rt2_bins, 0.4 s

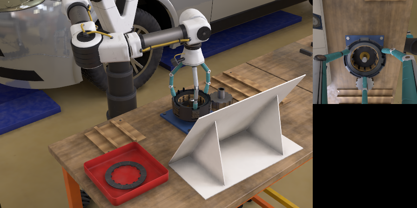R 494 -73 90, 0 0 -100, -79 61 0, 119, tips 0 -62 199, 59 34 199, -59 34 199. Base. Camera 1372 -1108 906, -61 59 -53, 71 71 -3

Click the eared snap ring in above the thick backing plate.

0 128 128 133 128 128 128 120 128 128 128 128 128 128 128 128 128 128 128 128
